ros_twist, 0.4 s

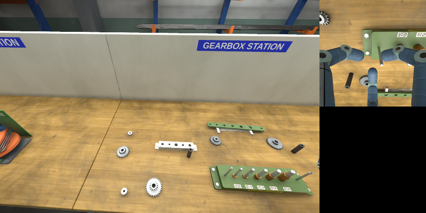R 262 -401 134, 0 1 -100, 50 87 1, 32, tips 0 -24 132, 21 12 133, -21 12 132. Base. Camera 58 215 646, 75 4 -66, 6 -100 0

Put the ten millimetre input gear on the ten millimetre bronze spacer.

twist: {linear: {x: -0.075, y: -0.215, z: -0.076}, angular: {x: 0.00, y: 0.00, z: 0.00}}
gripper: {position: 0.033}
thumb: {thumb_x: 0.000, thumb_y: 0.000, thumb_z: 0.000}
index: {index_x: 0.000, index_y: 0.000, index_z: 0.000}
middle: {middle_x: 0.000, middle_y: 0.000, middle_z: 0.000}
cmd_vel: {linear: {x: 0.000, y: 0.000}, angular: {z: 0.000}}
